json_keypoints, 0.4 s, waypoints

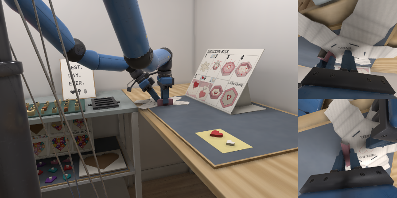R 600 -129 35, 4 3 -100, 75 66 6, 19. L 639 -66 27, 21 -54 -82, 93 36 0, 0. Base. Camera -394 -588 307, 85 47 -23, 48 -88 -4
{"right": {"points": [594.5, -132.9, 154.5, 585.2, -141.9, 33.6, 614.6, -115.8, 35.8]}, "left": {"points": [614.2, -1.8, 125.4, 648.8, -62.9, 27.5, 630.1, -70.1, 27.4]}, "base": [0.0, 0.0, 0.000]}

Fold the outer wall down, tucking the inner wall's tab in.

{"right": {"points": [596.7, -132.6, 152.1, 588.4, -140.2, 31.4, 614.7, -116.9, 33.2]}, "left": {"points": [614.7, -2.6, 118.6, 648.9, -63.2, 20.3, 630.2, -70.4, 20.2]}, "base": [0.0, -0.2, 0.000]}
